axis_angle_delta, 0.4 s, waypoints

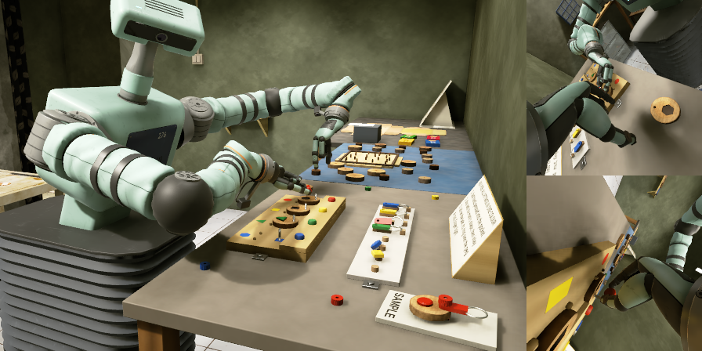R 501 131 847, 86 30 -41, -33 95 0, 8, tips 13 25 105, 13 54 106, 5 36 59. L 502 278 884, 0 0 -100, 18 98 0, 42, tips 13 -2 105, 13 -77 105, 5 -37 63. Base. Camera 776 -846 1118, -36 91 -23, 93 37 1

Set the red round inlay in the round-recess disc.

right position: 0.1 -0.1 -0.3; gripper: 0.0; thumb: 0.0 0.3 -0.1; index: 0.0 -0.3 0.0; middle: 0.0 0.0 0.0
left position: 0.0 0.0 0.0; gripper: 4.2; thumb: 0.0 0.0 0.0; index: 0.0 0.0 0.0; middle: 0.0 0.0 0.0
base: 0.0 0.0 0.0
